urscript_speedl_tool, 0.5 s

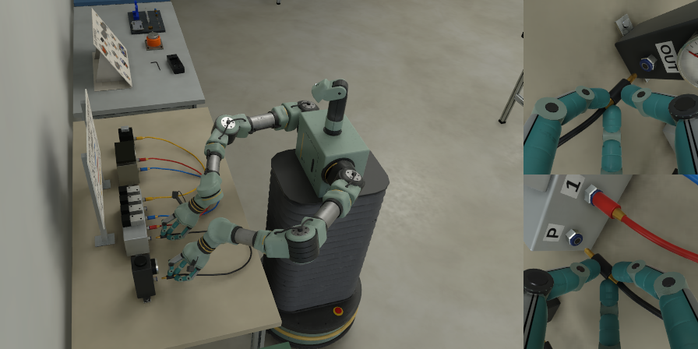R -261 1343 1142, -63 76 -17, 73 65 21, 11, tips 0 -20 147, 11 4 146, -9 3 146. L -212 1345 970, -63 76 -17, -73 -65 -20, 11, tips 0 20 146, 10 -4 146, -9 -4 146. Base. Camera 1400, 4 67 74, 100 -6 0

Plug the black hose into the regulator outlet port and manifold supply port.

speedl(in_tool([-0.001, -0.024, 0.017, -0.08, 0.00, 0.00]), a=5) # right
rq_move(255) # right
set_thumb([0.000, 0.000, 0.000]) # right
set_index([0.000, 0.000, 0.000]) # right
set_middle([0.000, 0.000, 0.000]) # right
speedl(in_tool([0.001, 0.025, 0.011, 0.03, -0.01, 0.00]), a=5) # left
rq_move(255) # left
set_thumb([0.000, 0.000, 0.000]) # left
set_index([0.000, 0.000, 0.000]) # left
set_middle([0.000, 0.000, 0.000]) # left
set_base([0.000, 0.000, 0.000])
